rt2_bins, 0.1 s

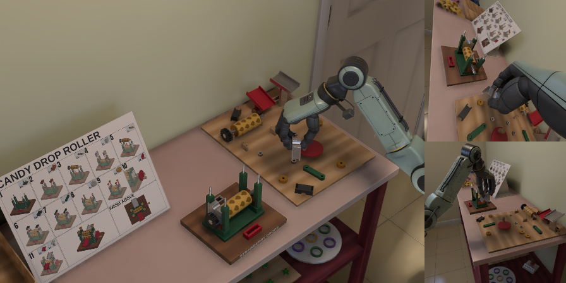R 536 160 177, 1 -1 -100, 79 61 0, 18, tips 20 38 148, 27 75 150, 5 75 150, -16 70 145. Base. Camera -197 1321 1358, 51 -56 -66, -74 -67 0

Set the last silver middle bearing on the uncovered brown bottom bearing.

0 131 141 134 128 128 146 249 128 128 128 128 128 128 128 128 128 128 128 128 128 128 128
